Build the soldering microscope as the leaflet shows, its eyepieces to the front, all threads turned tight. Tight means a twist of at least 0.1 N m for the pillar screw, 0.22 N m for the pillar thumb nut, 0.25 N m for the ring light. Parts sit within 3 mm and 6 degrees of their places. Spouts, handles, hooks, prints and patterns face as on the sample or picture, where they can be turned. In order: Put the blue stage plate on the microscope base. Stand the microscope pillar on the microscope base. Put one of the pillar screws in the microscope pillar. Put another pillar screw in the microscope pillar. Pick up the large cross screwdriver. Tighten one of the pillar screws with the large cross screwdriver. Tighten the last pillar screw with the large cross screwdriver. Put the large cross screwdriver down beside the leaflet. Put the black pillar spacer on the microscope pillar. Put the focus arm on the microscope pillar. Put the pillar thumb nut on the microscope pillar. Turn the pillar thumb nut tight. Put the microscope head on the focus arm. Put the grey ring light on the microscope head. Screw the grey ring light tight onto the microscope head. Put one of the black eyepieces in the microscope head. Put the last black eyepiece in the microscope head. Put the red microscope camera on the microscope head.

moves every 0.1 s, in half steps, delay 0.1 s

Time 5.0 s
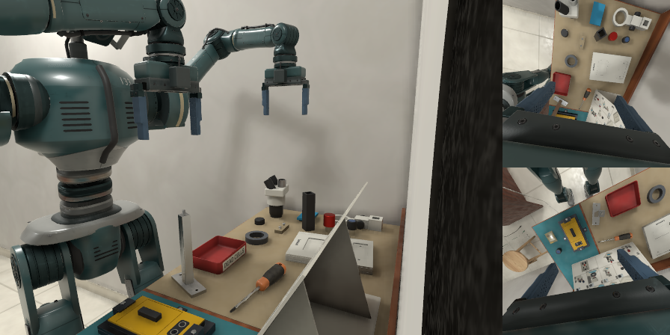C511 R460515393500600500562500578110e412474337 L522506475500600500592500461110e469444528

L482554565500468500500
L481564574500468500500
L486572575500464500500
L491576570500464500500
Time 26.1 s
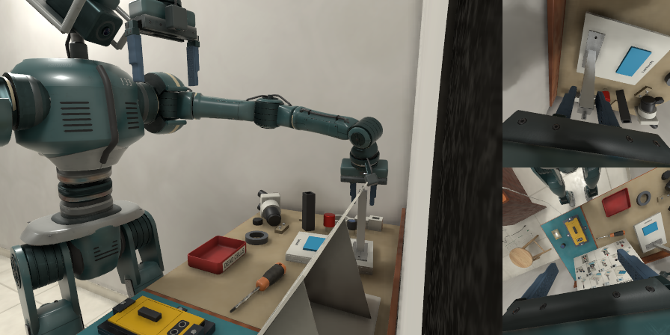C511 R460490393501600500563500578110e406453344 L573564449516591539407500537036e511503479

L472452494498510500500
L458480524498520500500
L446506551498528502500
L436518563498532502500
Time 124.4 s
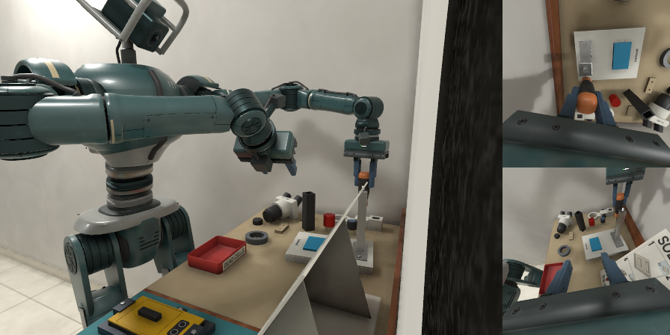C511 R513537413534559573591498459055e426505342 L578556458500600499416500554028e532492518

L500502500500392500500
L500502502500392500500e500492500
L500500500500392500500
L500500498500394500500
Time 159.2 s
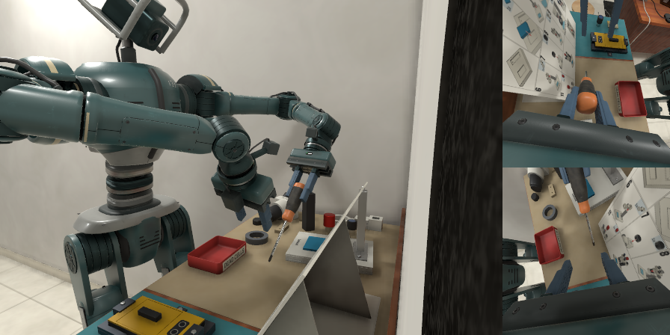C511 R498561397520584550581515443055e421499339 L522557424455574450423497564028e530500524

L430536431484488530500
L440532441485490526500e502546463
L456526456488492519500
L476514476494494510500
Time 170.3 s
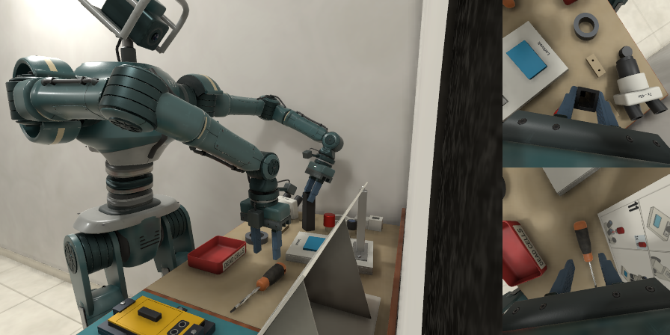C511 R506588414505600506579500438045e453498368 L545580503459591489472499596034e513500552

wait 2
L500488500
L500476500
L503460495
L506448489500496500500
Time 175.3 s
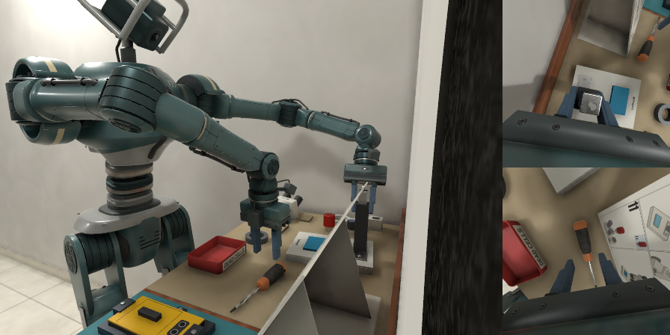C511 R506588414505600506579500438045e453498368 L573572447483590460407499538033e531506521

hold
L503502503500500500514
hold
hold
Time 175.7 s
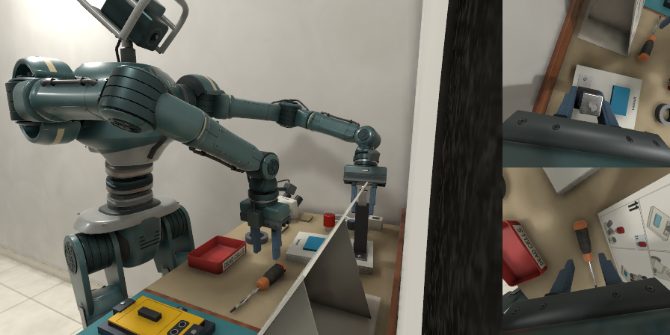C511 R506588414505600506579500438045e453498368 L573573447483590460407499537039e531506521

hold
hold
hold
L502500500
hold
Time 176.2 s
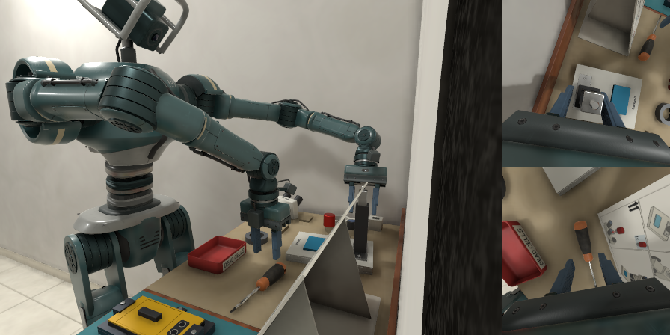C511 R506588414505600506579500438045e453498368 L573573447483590460407499538047e531506521

L500500500
L501494504
L504480509
L507468513e498480511
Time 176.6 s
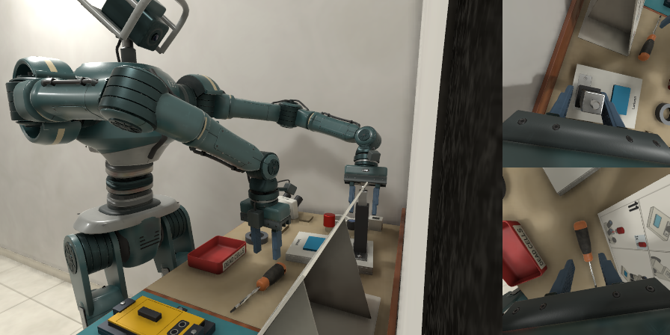C511 R506588414505600506579500438045e453498368 L573573447483590460407499538047e531506521

L506460517
L511464524502496502520
L517478533504484501500
L523494540506474501500
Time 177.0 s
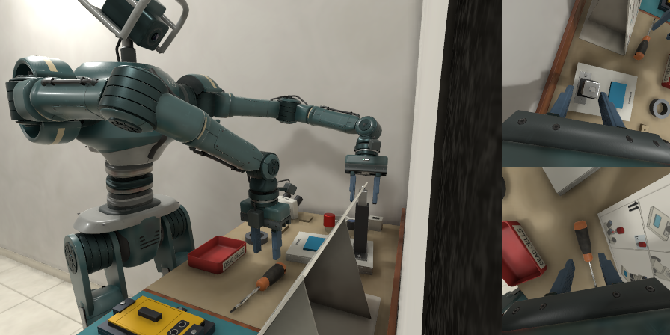C511 R506588414505600506579500438045e453498368 L575565451483590461407499537048e530502524

L524510544509470502500
L526518544509468502500
L526522544508466500500
L524520544508464500500
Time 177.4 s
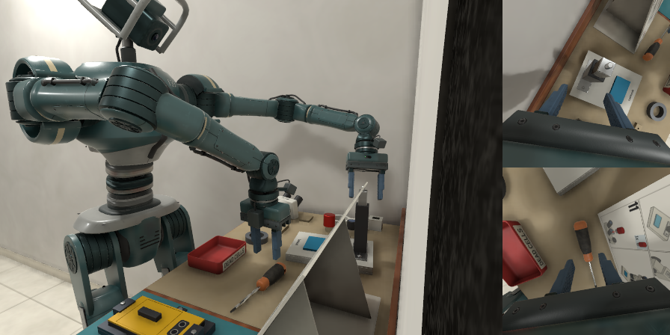C511 R506588414505600506579500438045e453498368 L580566460490592463401496516067e529502528

L524520544506464501500
L526522544504466501500
L526522544504466499500
L523520542504466499500
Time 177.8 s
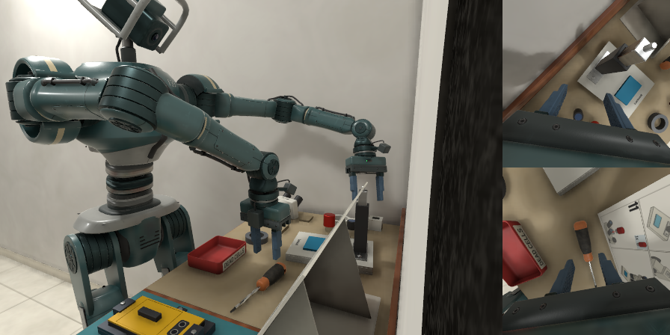C511 R506588414505600506579500438045e453498368 L585571469499594466401495490067e527502532

L523520542504466499500
L526518544504466499500e492492512
L526518544503464497500
L526518544503464497500
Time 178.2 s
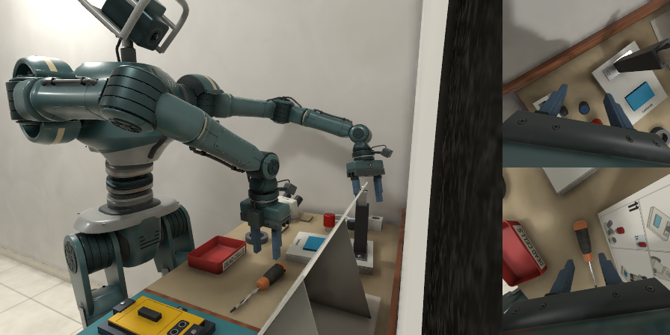C511 R506588414505600506579500438045e453498368 L591575479508595469407496465067e525502535

L524522544504466499500
L524520544502466500500
L524520544502464498500
L524518544502464498500
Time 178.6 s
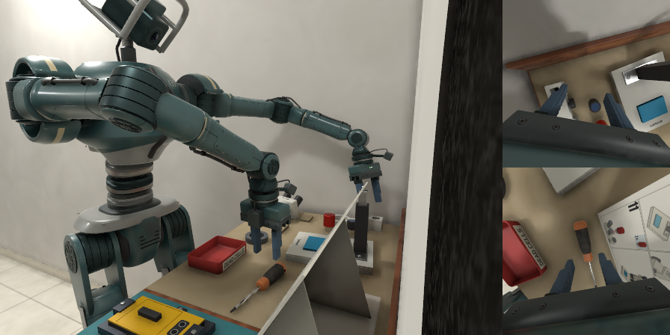C511 R506588414505600506579500438045e453498368 L596579488516595474419498441067e525503536

L526520544499466496500
L526522544499466496500
L526524544499466496500
L524532536499470496500
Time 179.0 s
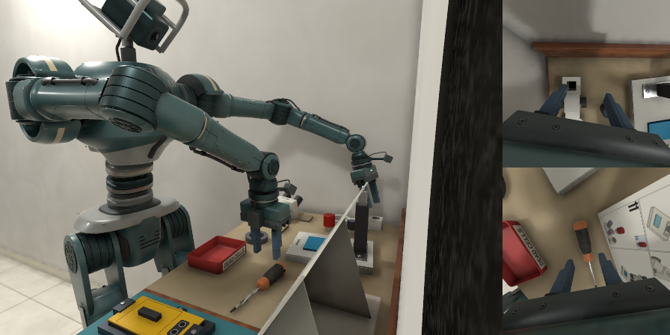C511 R506588414505600506579500438045e453498368 L602584497525595479437499422067e524504537

L522544524499478496500
L513540512500488498500
L505522505
L502504502
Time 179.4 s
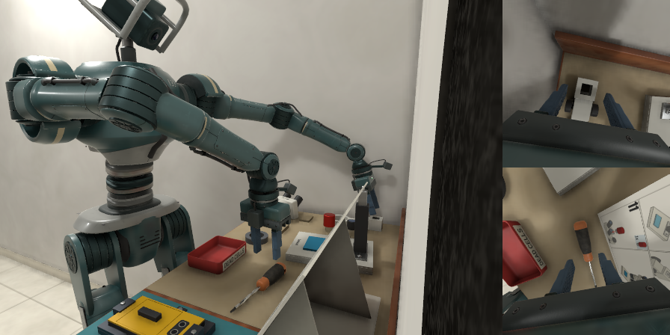C511 R506588414505600506579500438045e453498368 L606592503529594483451500413067e525508534

hold
hold
hold
L499520496500498500500
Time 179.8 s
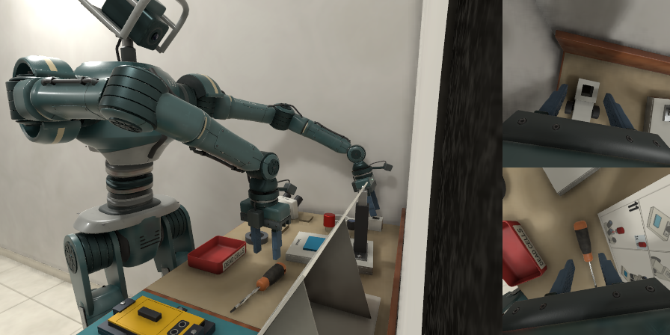C511 R506588414505600506579500438045e453498368 L606592503530594483451500413067e525509534

L499540494500498498490
L501546494
L503540497
L505536497
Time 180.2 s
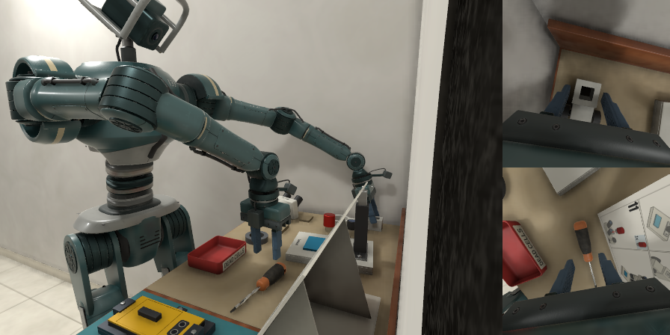C511 R506588414505600506579500438045e453498368 L606600502530594483452500412057e526512531

L503532497e509520474
L504520499
L502506500
hold
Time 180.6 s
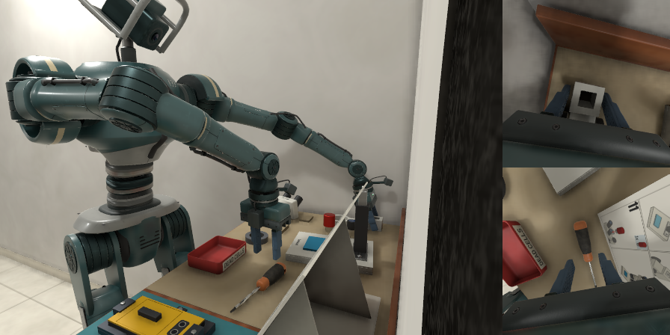C511 R506588414505600506579500438045e453498368 L607605502531594483452500412057e527516526

L498500500500500500460
L500500500500500500460
L500500500500500500460
L500500500500500500460
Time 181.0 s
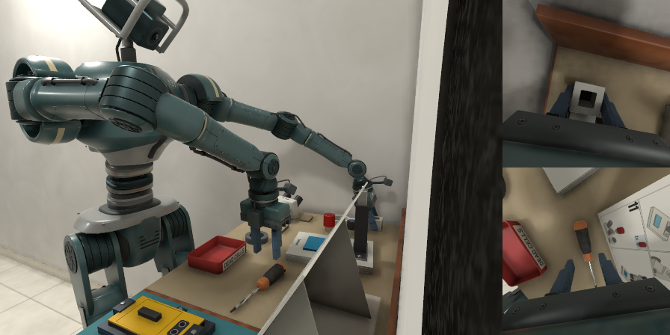C511 R506588414505600506579500438045e453498368 L607605502531594483452500412044e527516526

L500500500500500500490
L500500500500500500490
L500500500500500500490
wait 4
L500488500
L498474498
L488452492
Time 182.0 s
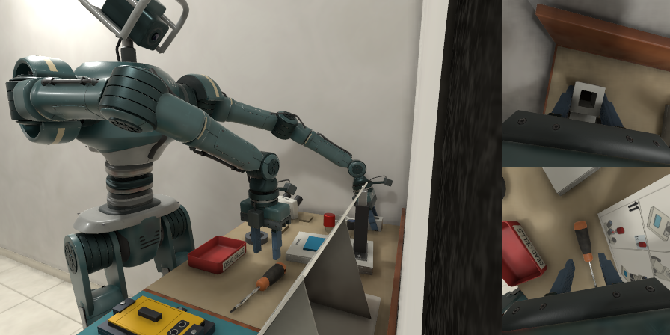C511 R506588414505600506579500438045e453498368 L607605502531594483452500412044e527516527

L474432483
L459420472498500502500
L447418462
L435426455
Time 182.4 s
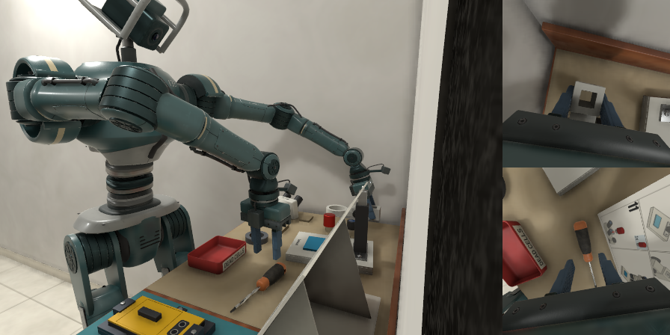C511 R506588414505600506579500438045e453498368 L602592498531594483452500412044e524506536

L426434451
L419450446500500502500
L412466443
L408484442
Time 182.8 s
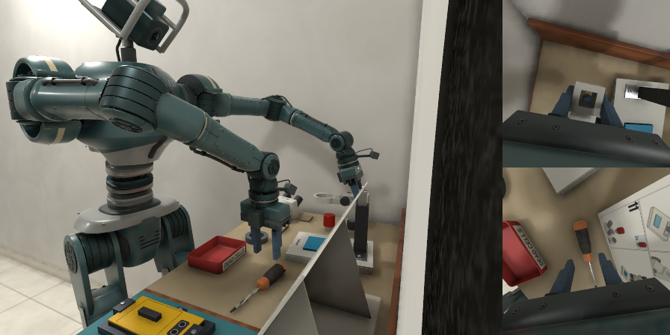C511 R506588414505600506579500438045e453498368 L587579489531594483452500412044e519500546

L408494442
L407500440e505496497
L409502438
L413504437
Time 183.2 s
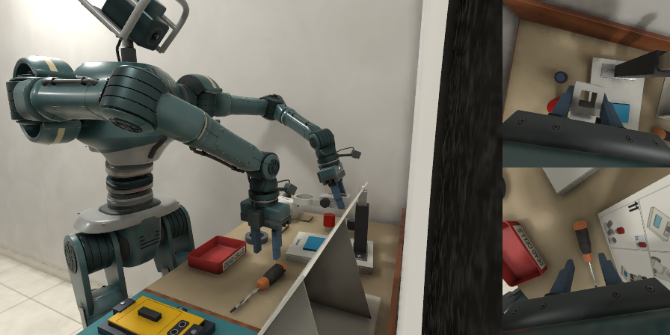C511 R506588414505600506579500438045e453498368 L567577476531594483452500412044e517499548

L414510435
L427512438
L443512447
L469506470
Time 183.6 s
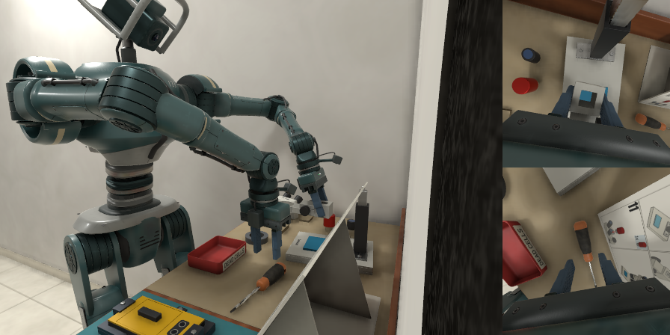C511 R506588414505600506579500438045e453498368 L550579463531594483452500412044e522501542

L488500490
L498498500
L500498502500500502500
hold
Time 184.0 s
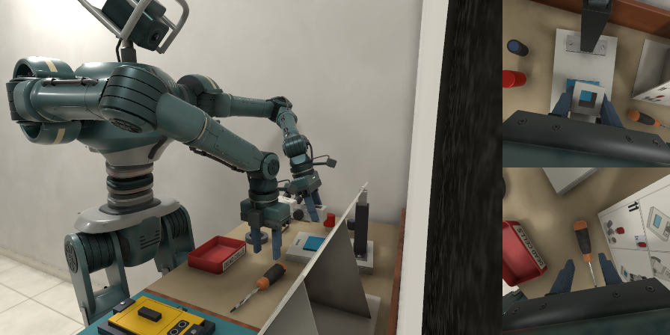C511 R506588414505600506579500438045e453498368 L546580459531594483452500412044e523502538

L500498500
hold
B500496504
B501488511
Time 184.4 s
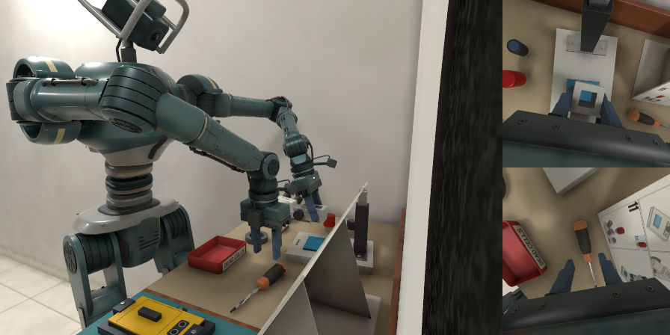C511 R506588414505600506579500438045e453498368 L546580459530594483452500412044e523502538

B502480519
B502474525
B502470529
B503469530
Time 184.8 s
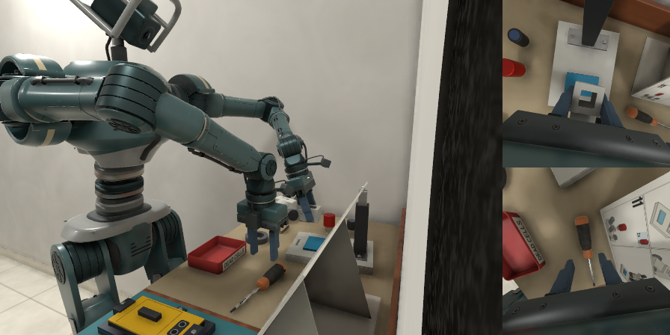C511 R504588412504600506582500443045e454498364 L541580459531594485458500409044e515502538

B503470529
B502473526
B502477522
B501485515
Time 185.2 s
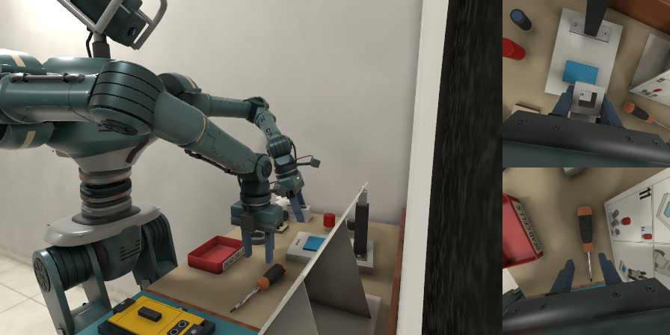C511 R501588410504600506587500450045e455498357 L534580459532594488465500406044e502502535

B501493507
hold
hold
hold
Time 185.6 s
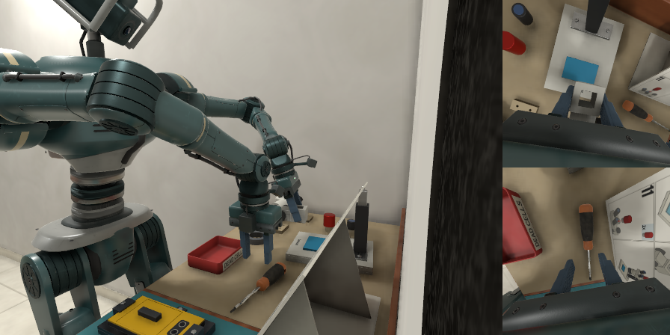C511 R500588409504600506588500452045e456498355 L533580459533594488467500406044e497502534

hold
L508468498
L516436495
L522410493500502500500
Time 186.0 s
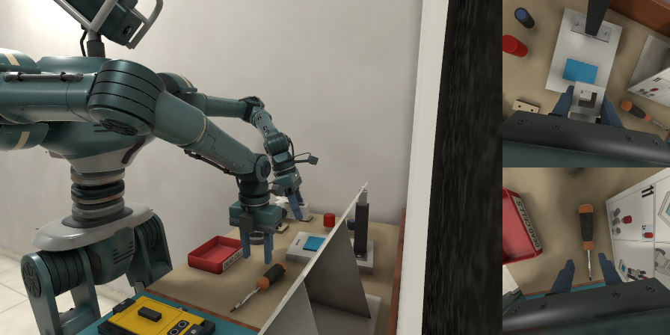C511 R500588409504600506588500452045e456498355 L534576459533594488467500406044e497502535

L524402491
L528398491500502500500
L532400492
L545408488500504500500
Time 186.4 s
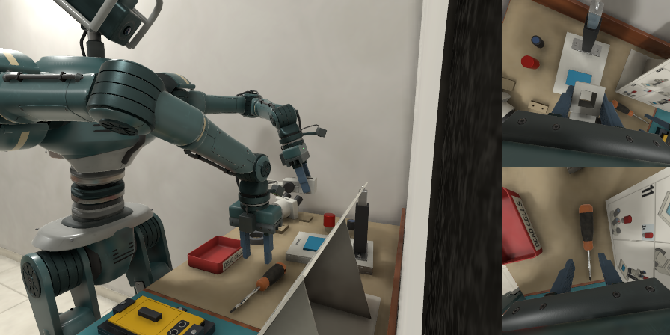C511 R500588409504600506588500452045e456498355 L539555457533594488466500406044e497497535

L561426481e524472467
L581450476
L595476473502502500500
L601500473
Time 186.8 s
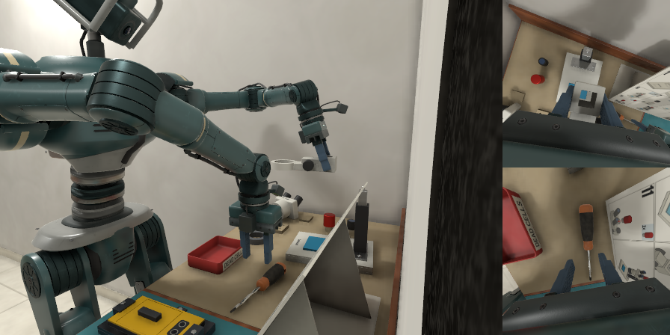C511 R500588409504600506588500452045e456498355 L554542453532594487464499407044e501492530

L595512475500502500500
L575522480500502498500
L547528488
L524520495
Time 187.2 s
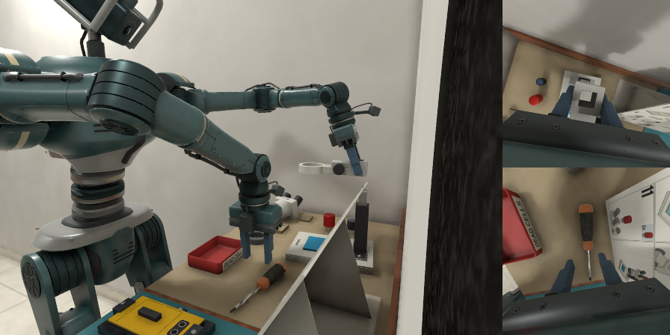C511 R500588409504600506588500452045e456498355 L572545448532594487462500407044e509493517

hold
hold
L498498500
L500500500
L502510500
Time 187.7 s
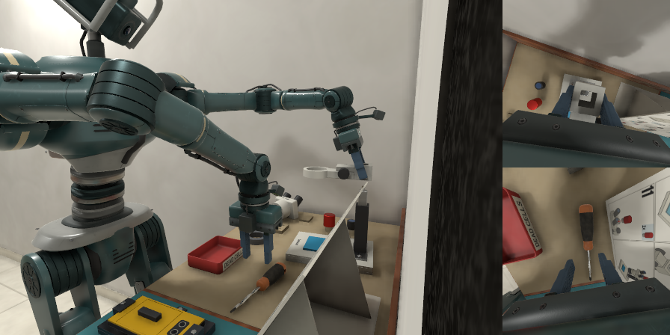C511 R500588409504600506588500452045e456498355 L573547448532594487462500407044e510494515

L502522502500498500500
L500526502
L500522502e498502500
L500518502e502502498
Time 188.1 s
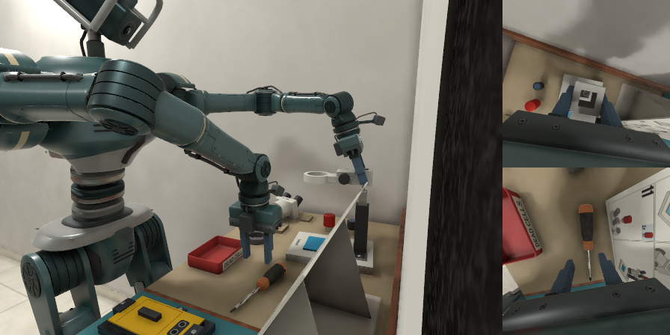C511 R500588409504600506588500452045e456498355 L574551448533594487463500407044e510496515

L500520500e502504498
L500530500e502508496
L498538500
L500544500
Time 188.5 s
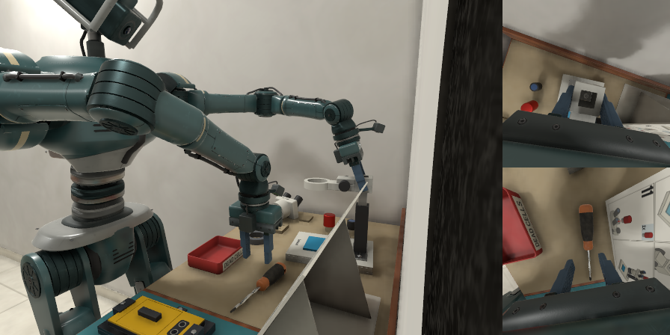C511 R500588409504600506588500452045e456498355 L574556448533594487463500407043e510497514

L500538500
L498526502
L498516502
L500508500
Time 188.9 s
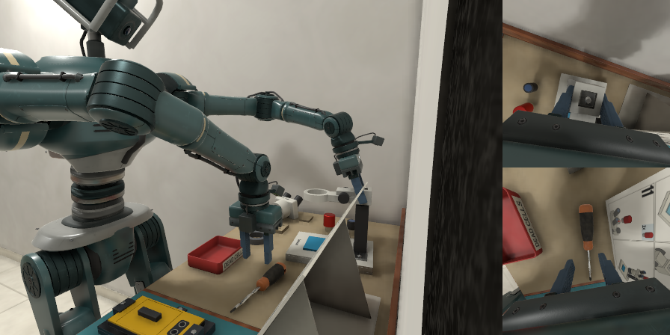C511 R500588409504600506588500452045e456498355 L574564448533594487463500407044e510500514

hold
hold
L500504500500500500514
hold
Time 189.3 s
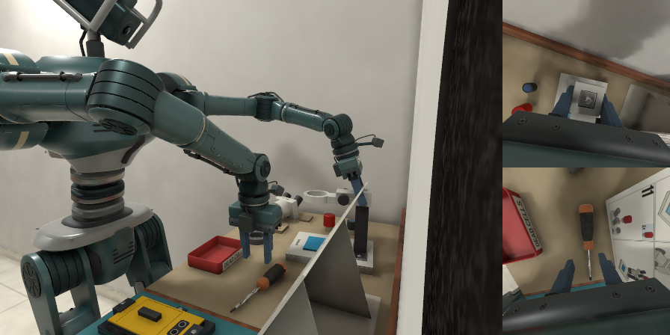C511 R500588409504600506588500452045e456498355 L574565448533594487463500407044e510500513

hold
hold
hold
hold
L494484502
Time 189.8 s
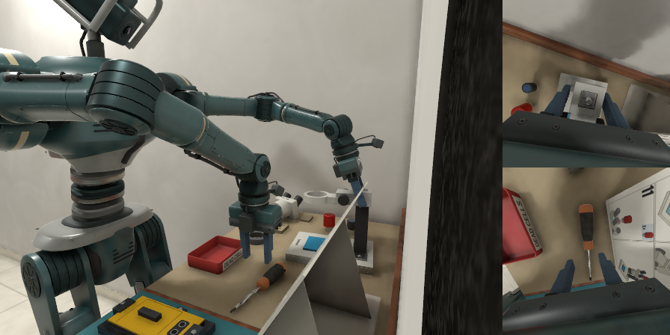C511 R500588409504600506588500452045e456498355 L574565448533594487463500407058e510500513

L488466505
L482452507
L480446509
L480440507
